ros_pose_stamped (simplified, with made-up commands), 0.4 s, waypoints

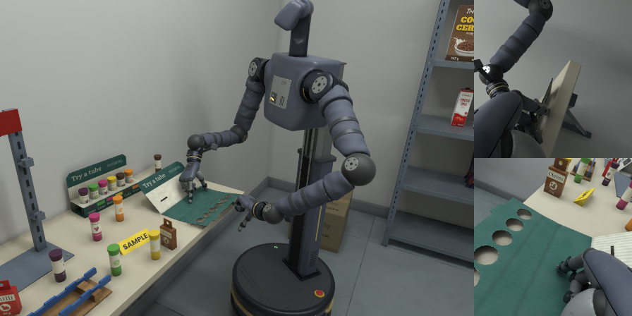R 457 -25 813, -20 28 -94, 82 58 0, 72, tips 15 -13 122, 15 105 124, 7 43 74, -10 40 66, -21 39 60. L 356 137 787, 36 -52 -77, 25 85 -46, 71, tips 15 12 123, 15 -104 124, 6 -44 75, -10 -40 66, -21 -39 60. Base. Camera 888 1129 1502, -43 -82 -39, -89 45 4
right_pose: {position: {x: 0.4573, y: -0.0248, z: 0.8126}, orientation: {x: -0.452, y: -0.875, z: -0.082, w: 0.154}}
right_gripper: {position: 0.0723}
right_thumb: {thumb_x: 0.0145, thumb_y: -0.0134, thumb_z: 0.1223}
right_index: {index_x: 0.0152, index_y: 0.1048, index_z: 0.1240}
right_middle: {middle_x: 0.0065, middle_y: 0.0431, middle_z: 0.0743}
right_ring: {ring_x: -0.0097, ring_y: 0.0400, ring_z: 0.0660}
right_little: {little_x: -0.0213, little_y: 0.0393, little_z: 0.0599}
left_pose: {position: {x: 0.3561, y: 0.1373, z: 0.7868}, orientation: {x: 0.072, y: 0.939, z: -0.261, w: 0.213}}
left_gripper: {position: 0.0713}
left_thumb: {thumb_x: 0.0151, thumb_y: 0.0123, thumb_z: 0.1230}
left_index: {index_x: 0.0151, index_y: -0.1040, index_z: 0.1243}
left_middle: {middle_x: 0.0061, middle_y: -0.0439, middle_z: 0.0745}
left_ring: {ring_x: -0.0100, ring_y: -0.0398, ring_z: 0.0659}
left_little: {little_x: -0.0215, little_y: -0.0387, little_z: 0.0601}
base: {forward: 0.0000, left: 0.0000, turn_left: 0.000}

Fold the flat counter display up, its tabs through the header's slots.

right_pose: {position: {x: 0.4562, y: -0.0247, z: 0.8079}, orientation: {x: -0.452, y: -0.875, z: -0.081, w: 0.154}}
right_gripper: {position: 0.0709}
right_thumb: {thumb_x: 0.0155, thumb_y: -0.0117, thumb_z: 0.1232}
right_index: {index_x: 0.0152, index_y: 0.1060, index_z: 0.1239}
right_middle: {middle_x: 0.0066, middle_y: 0.0431, middle_z: 0.0742}
right_ring: {ring_x: -0.0098, ring_y: 0.0406, ring_z: 0.0659}
right_little: {little_x: -0.0212, little_y: 0.0393, little_z: 0.0598}
left_pose: {position: {x: 0.3719, y: 0.1162, z: 0.8475}, orientation: {x: 0.074, y: 0.950, z: -0.234, w: 0.194}}
left_gripper: {position: 0.0708}
left_thumb: {thumb_x: 0.0150, thumb_y: 0.0120, thumb_z: 0.1231}
left_index: {index_x: 0.0156, index_y: -0.1074, index_z: 0.1228}
left_middle: {middle_x: 0.0064, middle_y: -0.0437, middle_z: 0.0750}
left_ring: {ring_x: -0.0100, ring_y: -0.0399, ring_z: 0.0659}
left_little: {little_x: -0.0212, little_y: -0.0389, little_z: 0.0600}
